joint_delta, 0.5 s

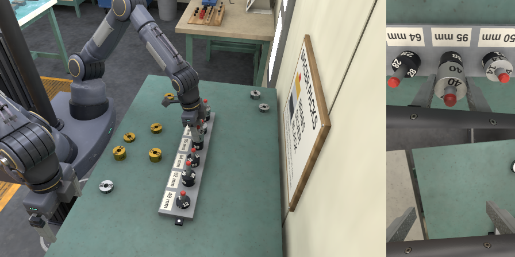R joints 17 -4 -12 103 -19 72 -24, 311 -432 1062, 0 0 -100, 0 100 0, 110. L joints -24 46 -1 84 -29 49 36, 549 27 940, 21 -1 -98, 8 100 0, 44. Torso joints 511. Base. Camera 670 -738 1666, -13 73 -67, 98 19 1

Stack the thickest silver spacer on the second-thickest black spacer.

L501504499500499496500520
